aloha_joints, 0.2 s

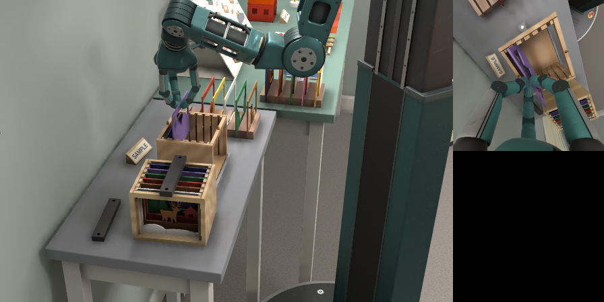R joints 29 7 106 -39 -96 -121, 351 -235 983, -3 -1 -100, 15 99 -2, 0, tips 0 -6 152, 10 6 152, -6 3 152. Torso joints 841. Base. Camera 897 1056 1673, -40 -76 -51, -89 46 0
[0.511, 0.124, 1.853, -0.677, -1.678, -2.119, 0.00, 0.000, -0.006, 0.152, 0.010, 0.006, 0.152, -0.006, 0.003, 0.152, 0.841, 0.000, 0.000, 0.000]

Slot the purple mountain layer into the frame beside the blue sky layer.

[0.513, 0.098, 1.735, -0.672, -1.562, -2.028, 0.03, 0.000, 0.009, 0.143, -0.009, -0.006, 0.139, 0.011, -0.007, 0.139, 0.841, 0.000, 0.000, 0.000]
